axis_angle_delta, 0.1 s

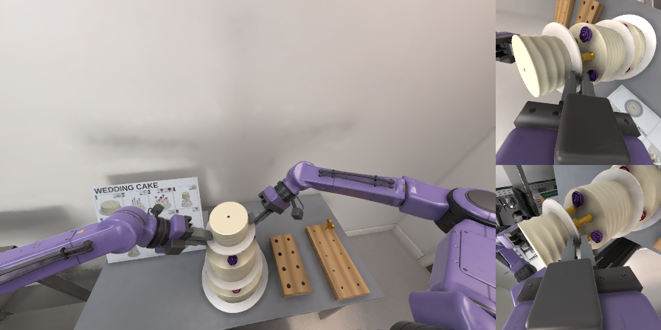R 425 -98 354, -13 75 -65, 11 -64 -76, 13. L 396 53 355, 12 -69 -71, -12 70 -70, 12. Base. Camera 134 -18 829, 76 -16 -63, -21 -98 0

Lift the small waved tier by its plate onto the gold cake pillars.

right position: -0.2 0.3 -0.7; rotation: 0.15 -0.05 -0.99 0.4; gripper: 1.1
left position: -0.1 -0.2 -0.6; rotation: -0.94 -0.35 -0.03 0.6; gripper: 1.1
base: 0.0 0.0 0.0
